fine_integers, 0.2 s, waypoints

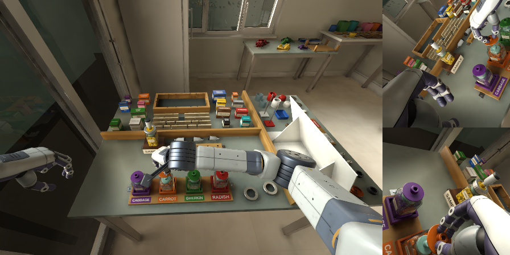R 424 90 166, 0 0 -100, 76 65 0, 9, tips 15 34 124, 24 58 125, 6 58 126, -10 43 55, -22 42 51. L 331 349 303, 0 0 -100, -87 50 0, 26, tips 15 -26 124, 23 -67 125, 6 -67 125, -10 -40 66, -21 -39 60. Base. Camera 130 -3 699, 70 -3 -72, -4 -100 0
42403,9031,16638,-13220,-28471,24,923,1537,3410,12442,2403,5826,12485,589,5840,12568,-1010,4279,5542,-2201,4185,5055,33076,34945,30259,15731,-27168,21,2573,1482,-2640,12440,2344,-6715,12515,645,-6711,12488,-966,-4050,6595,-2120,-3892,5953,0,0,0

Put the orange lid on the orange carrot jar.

42361,9000,13430,-13305,-28410,-47,0,1416,4548,12106,2300,5354,12324,571,5143,12267,-1027,4302,5520,-2126,4100,5126,33111,34934,30287,15605,-27231,11,2586,1545,-2626,12385,2346,-6734,12520,643,-6729,12494,-968,-4059,6589,-2141,-3927,5924,0,-13,3
